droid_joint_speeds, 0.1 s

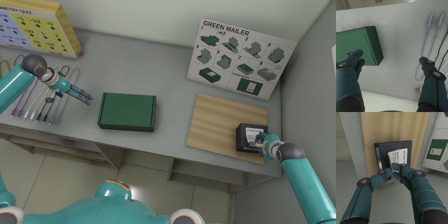R joints 86 129 -92 117 100 -44 13, 364 -553 976, 43 -4 -90, 90 -10 43, 0, tips 0 -7 145, 12 6 146, -12 7 146. L joints 83 60 -50 87 94 -94 -60, 540 209 993, 2 -21 -98, 26 95 -19, 125, tips 0 72 146, 12 -70 147, -12 -70 147. Torso joints 461. Base. Camera 84 -167 1855, 42 -2 -91, 1 -100 3

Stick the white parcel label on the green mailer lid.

[0.11, -0.15, 0.36, -0.27, 0.17, -0.43, -0.03, 1.00, 0.000, 0.000, 0.000, 0.000, 0.000, 0.000, 0.000, 0.000, 0.000, 0.02, 0.02, 0.01, 0.02, 0.01, -0.01, 0.01, 0.01, 0.000, 0.000, 0.000, 0.000, 0.000, 0.000, 0.000, 0.000, 0.000, -0.005, 0.000, 0.000, 0.00]
